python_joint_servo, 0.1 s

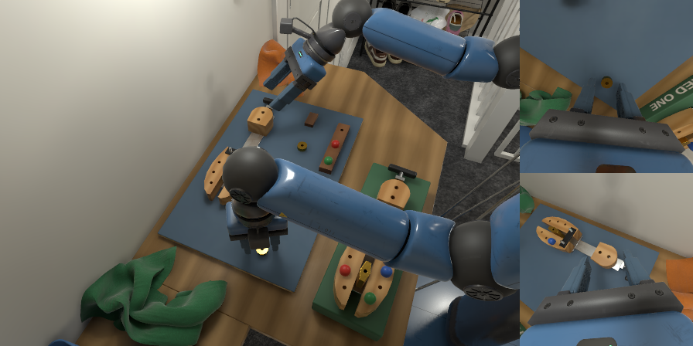R joints -8 2 105 20 -67 152, 570 -72 108, 58 41 -71, 58 -82 1, 60. L joints 5 6 102 0 -108 114, 466 248 52, 0 0 -100, -87 -48 0, 40. Torso joints 803. Base. Camera 320 488 672, 28 -51 -82, -91 -40 -6
right.servo_j([-0.147, 0.037, 1.841, 0.350, -1.172, 2.652])
right.gripper.move(0.060)
left.servo_j([0.086, 0.104, 1.786, 0.001, -1.893, 1.992])
left.gripper.move(0.040)
torso.move(0.803)
base.move(0.000, 0.000, 0.000)

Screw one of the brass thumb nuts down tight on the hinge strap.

right.servo_j([-0.147, 0.038, 1.839, 0.351, -1.173, 2.650])
left.servo_j([0.080, 0.095, 1.758, -0.002, -1.849, 1.996])
